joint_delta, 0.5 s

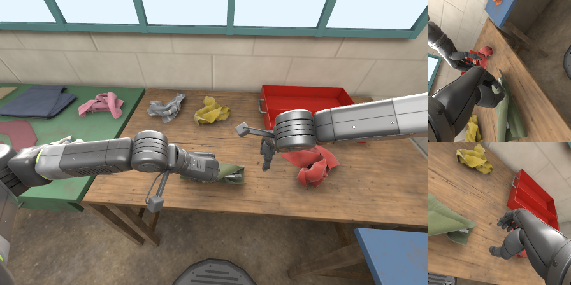R joints 112 37 -121 122 -119 68 -80, 434 -130 923, -11 2 -99, 99 -12 -12, 54, tips 15 13 124, 21 81 126, 4 82 125, -13 82 122, -27 85 109. L joints 70 47 -82 129 60 -53 -11, 365 50 900, 33 0 -94, -2 100 -1, 0, tips 13 -42 123, 16 -57 124, 7 -45 63, -10 -43 56, -22 -41 51. Torso joints 290. Base. Head 4 46. Camera 93 5 1378, 66 5 -75, 7 -100 0

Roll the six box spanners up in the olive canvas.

R474388541370639490442513t500491500i500509500m500507500r500507500l500507499 L403514468526284547513500t505477489i505522490m500500500r500500500l501500501 T499 B500500500 E500500
